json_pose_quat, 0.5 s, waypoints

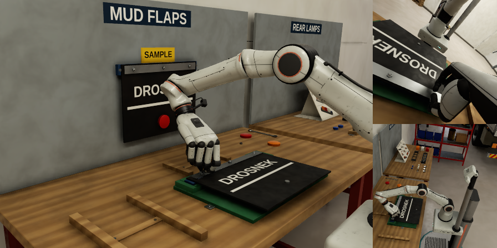R 622 104 49, 2 1 -100, -99 17 -1, 0, tips 25 51 156, 27 79 158, 9 64 89, -14 61 80, -32 60 73. Base. Camera -71 893 460, 68 -70 -23, -72 -70 1
{"arm": {"position": [0.622, 0.104, 0.049], "rotation": [0.009, -0.646, 0.763, -0.002], "gripper": 0.000, "thumb": [0.025, 0.051, 0.156], "index": [0.027, 0.079, 0.158], "middle": [0.009, 0.064, 0.089], "ring": [-0.014, 0.061, 0.080], "little": [-0.032, 0.060, 0.073]}, "base": [0.000, 0.000, 0.000]}

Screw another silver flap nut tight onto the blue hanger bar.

{"arm": {"position": [0.620, 0.105, 0.048], "rotation": [0.006, -0.936, 0.352, -0.004], "gripper": 0.005, "thumb": [0.025, 0.048, 0.156], "index": [0.026, 0.085, 0.158], "middle": [0.009, 0.063, 0.092], "ring": [-0.014, 0.060, 0.082], "little": [-0.032, 0.059, 0.075]}}
